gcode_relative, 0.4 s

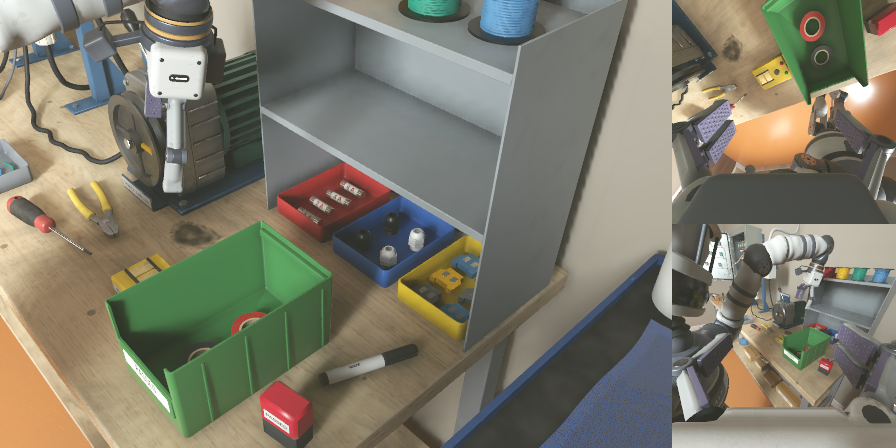R 288 -82 359, -8 99 -7, 99 9 5, 120. L 343 380 290, -23 7 -97, 29 -95 -13, 120. Camera 559 -236 677, -4 79 -62, 100 5 0

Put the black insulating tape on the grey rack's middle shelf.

T1 G91 G1 X0.0 Y0.0 Z0.0 A0.0 B0.0 C0.0 S120.0
T2 G91 G1 X50.3 Y12.4 Z-23.2 A8.2 B-6.4 C11.9 S120.0
